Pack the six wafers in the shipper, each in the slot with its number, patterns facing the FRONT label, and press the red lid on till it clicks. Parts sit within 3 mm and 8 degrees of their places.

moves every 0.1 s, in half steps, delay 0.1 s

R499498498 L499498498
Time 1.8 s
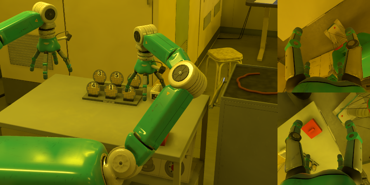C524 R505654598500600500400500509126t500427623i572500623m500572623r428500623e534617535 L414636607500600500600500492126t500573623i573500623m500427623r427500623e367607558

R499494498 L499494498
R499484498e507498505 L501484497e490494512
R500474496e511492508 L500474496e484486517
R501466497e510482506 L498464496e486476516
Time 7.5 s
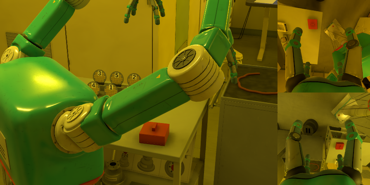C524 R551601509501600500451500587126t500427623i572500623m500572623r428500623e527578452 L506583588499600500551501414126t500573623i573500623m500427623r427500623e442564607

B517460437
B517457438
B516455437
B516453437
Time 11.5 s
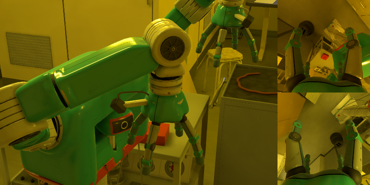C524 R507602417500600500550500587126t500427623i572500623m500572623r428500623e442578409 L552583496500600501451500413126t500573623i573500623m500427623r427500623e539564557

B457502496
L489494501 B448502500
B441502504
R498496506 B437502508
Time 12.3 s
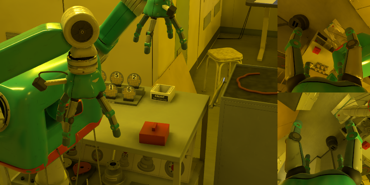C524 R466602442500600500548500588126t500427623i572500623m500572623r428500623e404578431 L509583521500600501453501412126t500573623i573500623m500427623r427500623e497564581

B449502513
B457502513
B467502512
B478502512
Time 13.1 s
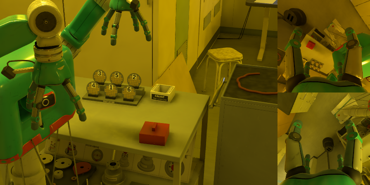C524 R451601456501600500543500590126t500427623i572500623m500572623r428500623e385578444 L490582538500600501458501409126t500573623i573500623m500427623r427500623e472564598

B539502542
L506500500 B540502543
B534503537
B523504515
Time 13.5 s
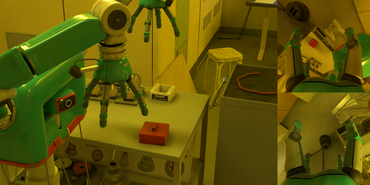C524 R487602461500600500527500596126t500427623i572500623m500572623r428500623e420578438 L511583548500600501474501403126t500573623i573500623m500427623r427500623e481564604

R491494504
hold
hold
hold
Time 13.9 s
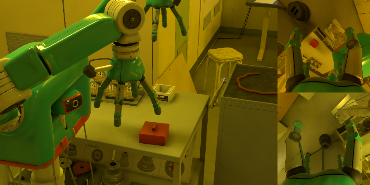C524 R489601460501600500527500596126t500427623i572500623m500572623r428500623e428578437 L513582547500600501474501403126t500573623i573500623m500427623r427500623e485564604

hold
hold
L493496498
hold
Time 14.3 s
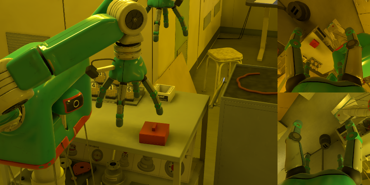C524 R490602460500600500527500596126t500427623i572500623m500572623r428500623e429578437 L515583547500600501474501403126t500573623i573500623m500427623r427500623e486564604

hold
hold
B500500500 E503501
E518506
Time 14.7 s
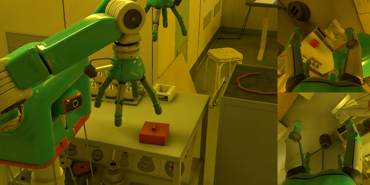C524 R490602460500600500527500596126t500427623i572500623m500572623r428500623e428578437 L514583547500600501474500403126t500573623i573500623m500427623r427500623e485564604

E544515
E576526
E606537
E631545
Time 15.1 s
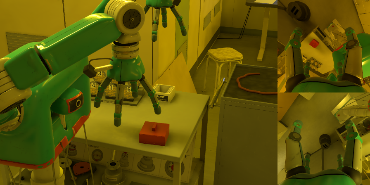C524 R490602460501600500527500596126t500427623i572500623m500572623r428500623e428578437 L514583547500600501474500403126t500573623i573500623m500427623r427500623e485564604

E648550
E655553
E653552
E642549
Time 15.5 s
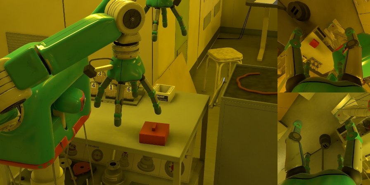C524 R490602460501600500527500596126t500427623i572500623m500572623r428500623e428578437 L514583547500600501474500403126t500573623i573500623m500427623r427500623e485564604

E622542
E594532
E561521
hold
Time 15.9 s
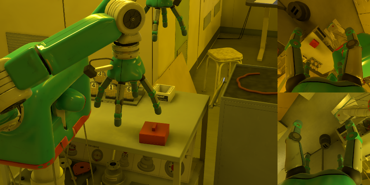C524 R490602460501600500527500596126t500427623i572500623m500572623r428500623e428578437 L514583547500600501474500403126t500573623i573500623m500427623r427500623e485564604

hold
hold
hold
hold
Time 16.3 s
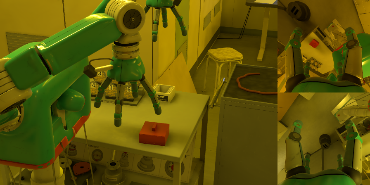C524 R490602460501600500527500596126t500427623i572500623m500572623r428500623e428578437 L514583547500600501474501403126t500573623i573500623m500427623r427500623e485564604

hold
L497498503t500499500i499500500m500501500r501500500
L500504514500498500500t500491500i491500500m500509500r509500500
L507512530500496500500t500488500i488500500m500512500r512500500e508492542
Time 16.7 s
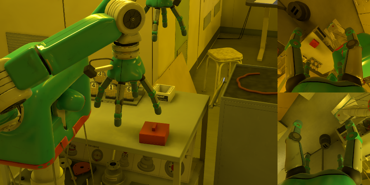C524 R490602460501600500527500596126t500427623i572500623m500572623r428500623e428578437 L514583548500600501474501403126t500572623i572500623m500428623r428500623e486564604

L514522554499490501500t500489500i489500500m500511500r511500500e510488572
L518532575497482500500t500492500i489500500m500511500r511500500
L521540589497476500500t500494500i489500500m500511500r511500500
L521544595497474500500t500495500i489500500m500511500r511500500
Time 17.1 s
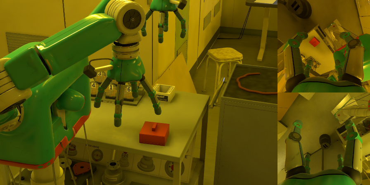C524 R490602460501600500527500596126t500427623i572500623m500572623r428500623e428578437 L518590561500600500484499401102t500558624i557500624m500443624r443500624e488562619

L521544595497474503500t500495500i489500500m500511500r511500500
L518544595497472503500t500494500i489500500m500511500r511500500e498518598
L514546593499470501500t500492500i489500500m500511500r511500500e490518595
L510546595499468501500t500491500i488500500m500512500r512500500e486522593
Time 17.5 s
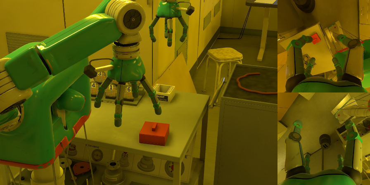C524 R490602460500600500527500596126t500427623i572500623m500572623r428500623e428578437 L523600582499600497506497400082t500551624i544500624m500456624r456500624e491566642

L508546596497466503500t500491500i488500500m500512500r512500500e483528590
L505546596497466503500t500491500i488500500m500513500r512500500e477532588
L501546595497466503500t500488500i487500500m500513500r513500500e472534582
L497548593497464503500t500488500i487500500m500513500r513500500e467538581
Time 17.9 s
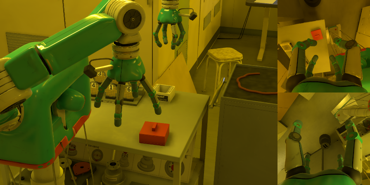C524 R490602460500600500527500596126t500427623i572500623m500572623r428500623e428578437 L525611603498600495531496405057t500540624i531500624m500470624r469500624e487572662

L494548593497462503500t500487499i487500499m500512499r513500499e464540578
L490548595496462504500t500487499i493500499m500507499r507500499
L487548595496462504500t500487499i495500499m500505499r505500499
L483548593499462504500t500498499i495500498m500505498r505500498
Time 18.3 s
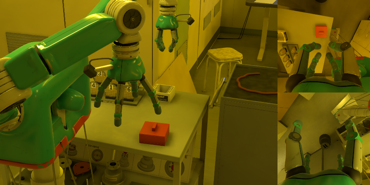C524 R490602460500600500527500596126t500427623i572500623m500572623r428500623e428577437 L524623624497600491557494418029t500524623i518500623m500482623r482500623e479581680

L479550592500462506500t500493496i484500493m500516493r516500493
L476550592497462506500t500497500i499500500m500501500r501500500
L472548590497462506500t500492498i492500496m500508496r508500496
L467548589499462507500t500486494i485500490m500515490r515500490
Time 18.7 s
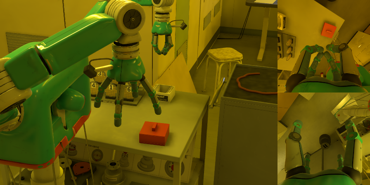C524 R490602460500600500527500596126t500427623i572500623m500572623r428500623e428578437 L519634644496599488579495439014t500517621i510500620m500490620r490500620e467592694

L463550588499462507500t500501501i504500502m500495502r495500502
L459550586499462507500t500500501i498500500m500502500r502500500
L456548586499462507500t500506504i510500505m500491504r490500505e426558525
L453548583499462507500
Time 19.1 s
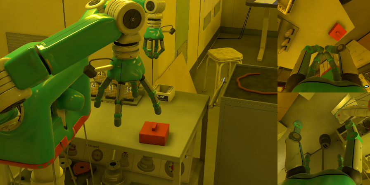C524 R490602460500600500527500596126t500427623i572500623m500572623r428500623e428578437 L511646664495599485593500464009t500513621i508500620m500491620r491500620e452604703

L450548581499464507500
L447548580499464507500t500501501m500497502
L445548578499466507500m500499501e421510497
L443546576499466507500e424490491
